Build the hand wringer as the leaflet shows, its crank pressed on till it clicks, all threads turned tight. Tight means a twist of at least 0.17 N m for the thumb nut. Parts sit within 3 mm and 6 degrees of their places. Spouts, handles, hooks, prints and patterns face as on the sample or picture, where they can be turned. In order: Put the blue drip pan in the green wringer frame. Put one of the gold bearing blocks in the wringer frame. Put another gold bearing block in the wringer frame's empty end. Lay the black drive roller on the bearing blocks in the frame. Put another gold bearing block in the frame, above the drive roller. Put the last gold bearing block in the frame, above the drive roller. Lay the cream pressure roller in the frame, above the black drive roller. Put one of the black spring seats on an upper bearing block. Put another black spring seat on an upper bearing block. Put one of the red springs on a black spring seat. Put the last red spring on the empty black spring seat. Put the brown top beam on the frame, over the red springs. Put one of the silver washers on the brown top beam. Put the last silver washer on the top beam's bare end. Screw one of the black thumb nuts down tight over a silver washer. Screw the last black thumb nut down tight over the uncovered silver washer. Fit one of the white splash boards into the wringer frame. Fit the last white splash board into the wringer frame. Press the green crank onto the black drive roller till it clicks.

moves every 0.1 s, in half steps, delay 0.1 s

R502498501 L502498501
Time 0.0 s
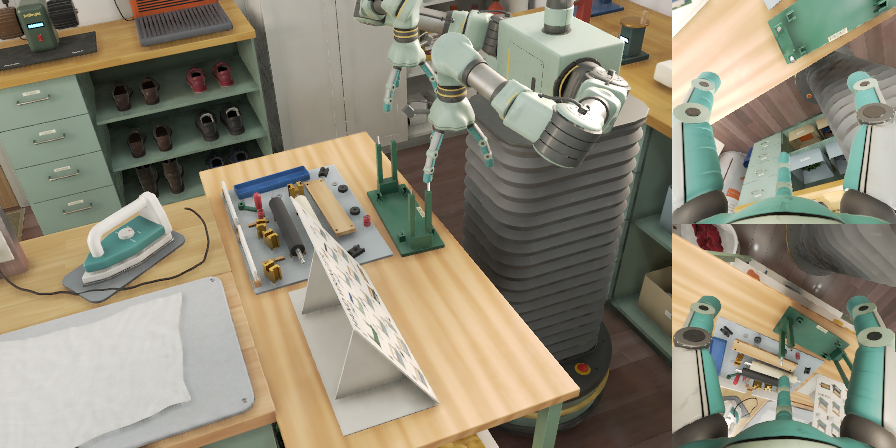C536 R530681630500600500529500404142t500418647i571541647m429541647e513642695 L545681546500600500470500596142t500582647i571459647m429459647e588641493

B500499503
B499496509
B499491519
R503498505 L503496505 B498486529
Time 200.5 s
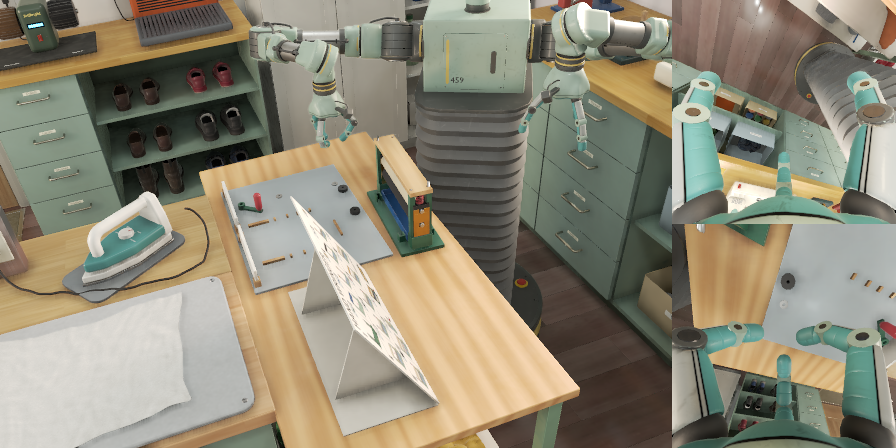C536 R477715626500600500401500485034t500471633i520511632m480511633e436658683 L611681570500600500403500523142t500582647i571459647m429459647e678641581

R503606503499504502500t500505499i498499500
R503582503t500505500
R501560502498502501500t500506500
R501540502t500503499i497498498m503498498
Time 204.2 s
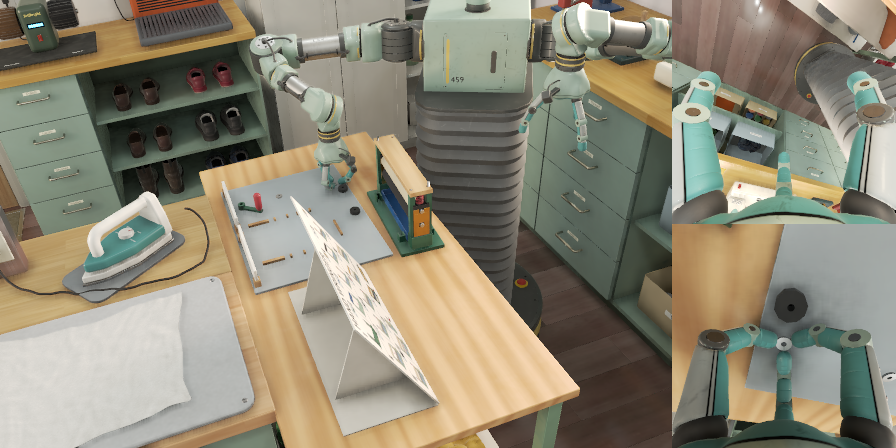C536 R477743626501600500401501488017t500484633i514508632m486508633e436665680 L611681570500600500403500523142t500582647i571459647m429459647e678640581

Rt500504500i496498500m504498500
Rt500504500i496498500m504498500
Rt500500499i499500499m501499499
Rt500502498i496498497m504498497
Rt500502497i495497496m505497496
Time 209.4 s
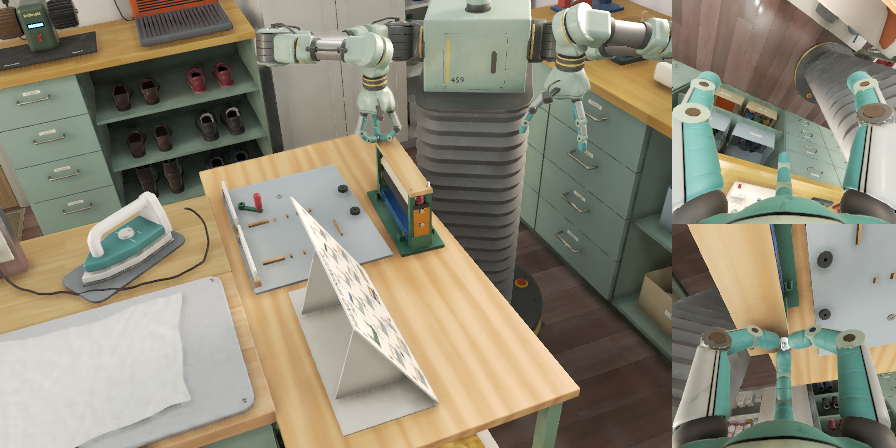C536 R508701609500600500410500543013t500486632i512507632m488507632e447645643 L611681570500600500403500523142t500582647i571459647m429459647e678640581

R501498502
hold
Rt500502499i496498497m503498498
Rt500501499i499499499m501499499
Rt500499500i501500500m499500500
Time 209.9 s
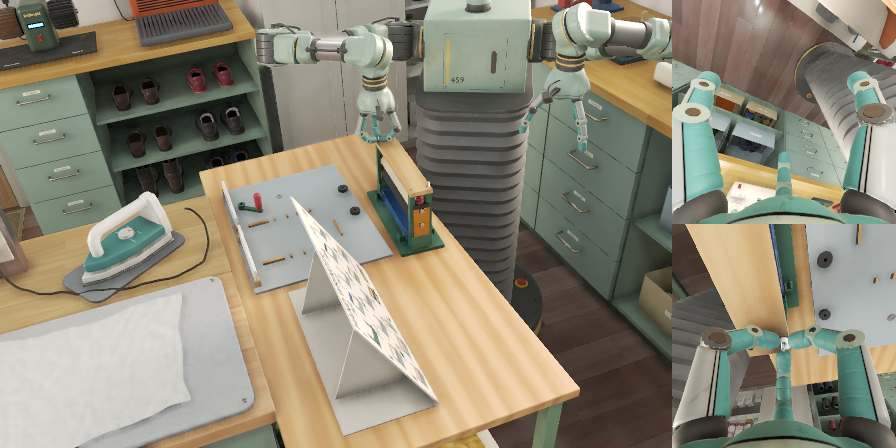C536 R508701609500600500410500543013t500486632i512506632m487507632e447645643 L611681570500600500403500523142t500582647i571459647m429459647e678640581

Rt500498500i502501500m498501500
Rt500496500i503502500m497502500
Rt500495500i505503500m496503500
hold
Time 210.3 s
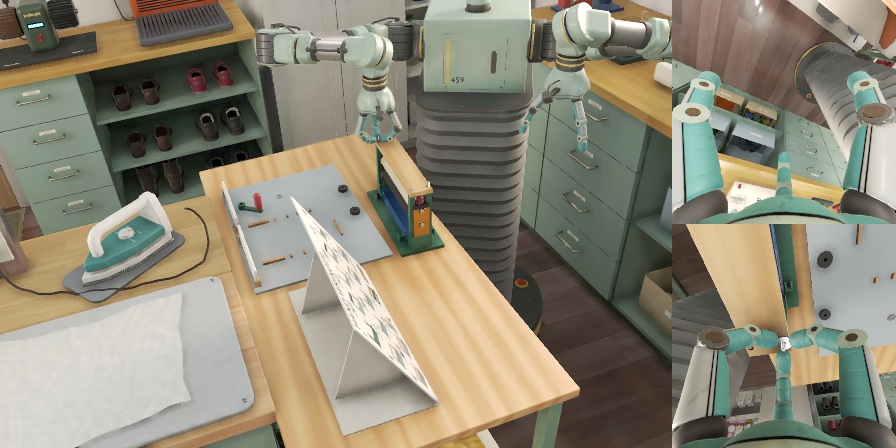C536 R508701609500600500410500543019t500482632i515508632m485508632e447645643 L611681570500600500403500523142t500582647i571459647m429459647e678640581

hold
hold
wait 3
R501480502
R498464501
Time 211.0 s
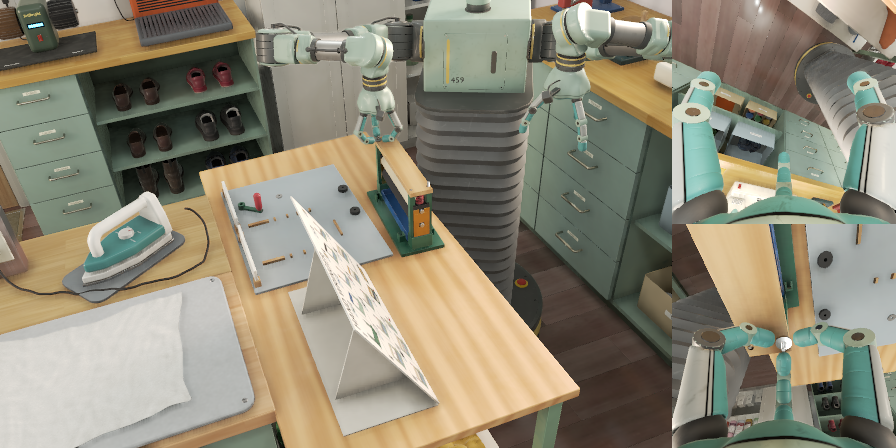C536 R508701609500600500410500543024t500480632i518510632m483510632e447645643 L611681570500600500403500523142t500582647i571459647m429459647e678640581

R482452503500502500500
R461458506
R431490510500504500500
R407524511500506500500
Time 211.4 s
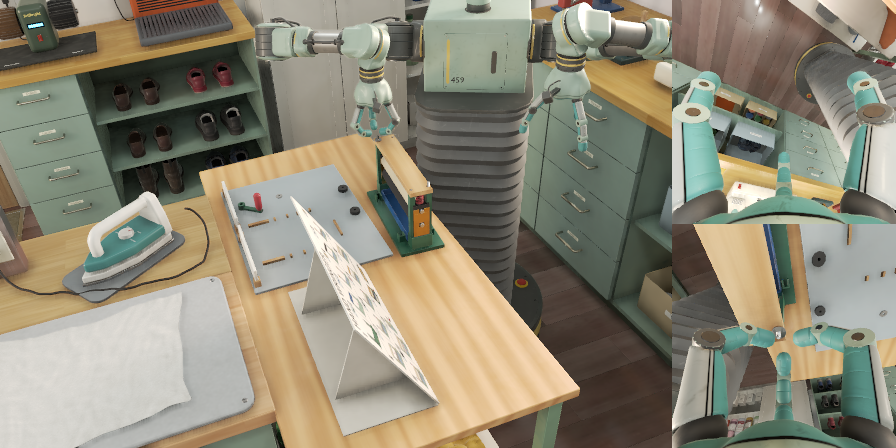C536 R505694609500600500410500544024t500480632i518510632m483510632e445642649 L611681570500600500403500523142t500582647i571459647m429459647e678640581

R393554511
R391564511500506500500
R393568511
R395568512499506502500
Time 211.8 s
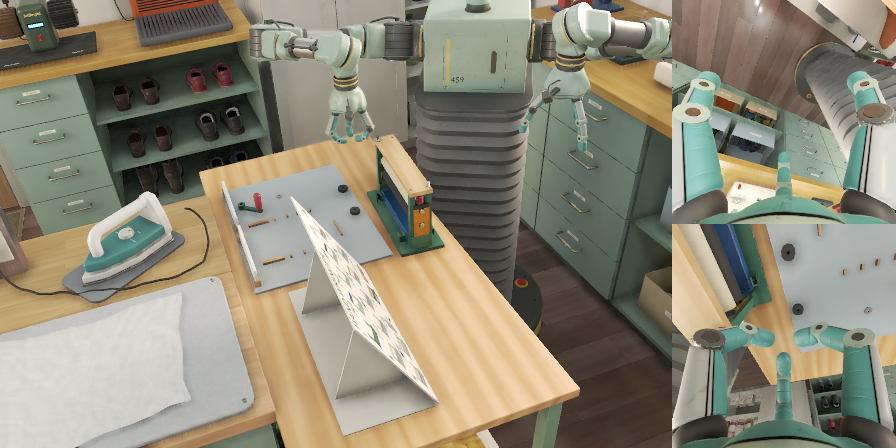C536 R486703611501600500412501547024t500480632i518510632m483510632e439651665 L611681570500600500403500523142t500582647i571459647m429459647e678640581

R397568512499506502500
R397566512499506502500
R397566512499506502500
R395566512499506502500
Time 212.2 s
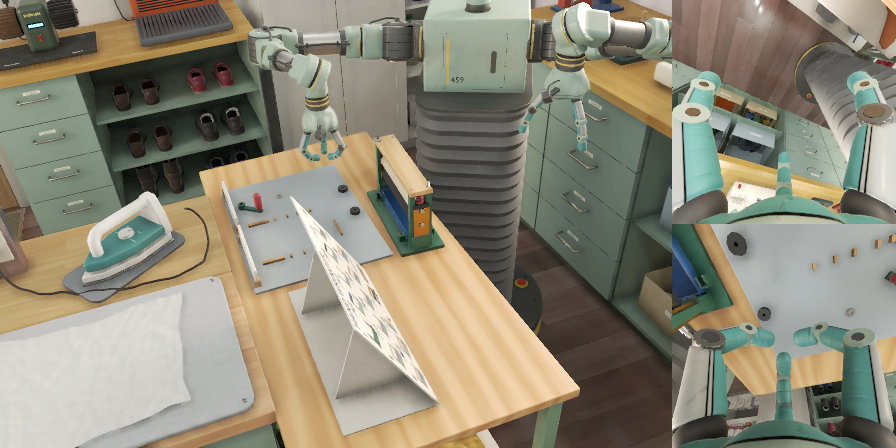C536 R468715613500600500413500550024t500480632i518510632m483510632e437658677 L611681570500600500403500523142t500582647i571459647m429459647e678640581

R395568512499506502500
R397566510500506500500
R410558510
R425548508499504502500
